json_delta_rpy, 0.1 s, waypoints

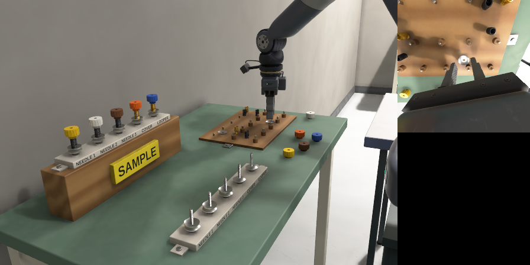R 532 -157 42, 0 0 -100, 28 -96 0, 35. Base. Camera 123 930 410, 50 -80 -35, -86 -51 -5

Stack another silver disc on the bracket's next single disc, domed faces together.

{"arm": {"position": {"x": 0.5, "y": 0.3, "z": -22.7}, "rotation": {"roll": 0.0, "pitch": 0.1, "yaw": -0.3}}, "base": {"forward": -0.1, "left": 0.0, "turn_left": 0.0}}
